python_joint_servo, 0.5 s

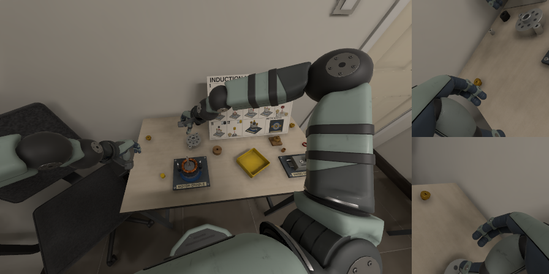R joints 132 24 48 109 33 6 -10, 541 -51 123, 0 26 -97, 99 15 4, 32, tips 12 17 104, 20 62 105, 5 61 105, -8 34 55. L joints 135 46 54 129 52 10 -29, 458 164 110, -1 1 -100, -95 31 1, 48, tips 12 -9 104, 20 -69 105, 5 -70 105, -8 -34 56. Torso joints 634. Base. Head -16 51. Camera 127 -20 562, 61 -18 -78, -28 -96 0
right.servo_j([2.299, 0.418, 0.840, 1.899, 0.579, 0.104, -0.168])
right.gripper.move(0.032)
right.move_thumb(0.012, 0.017, 0.104)
right.move_index(0.020, 0.062, 0.105)
right.move_middle(0.005, 0.061, 0.105)
right.move_ring(-0.008, 0.034, 0.055)
left.servo_j([2.361, 0.806, 0.936, 2.254, 0.915, 0.170, -0.510])
left.gripper.move(0.048)
left.move_thumb(0.012, -0.009, 0.104)
left.move_index(0.020, -0.069, 0.105)
left.move_middle(0.005, -0.070, 0.105)
left.move_ring(-0.008, -0.034, 0.056)
torso.move(0.634)
base.move(0.000, 0.000, 0.000)
head.move(-0.282, 0.885)

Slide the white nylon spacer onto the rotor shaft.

right.servo_j([2.050, 0.215, 0.773, 1.351, 0.560, -0.011, -0.148])
left.servo_j([2.362, 0.806, 0.936, 2.255, 0.916, 0.169, -0.509])
left.move_middle(0.005, -0.069, 0.105)
left.move_ring(-0.008, -0.034, 0.055)
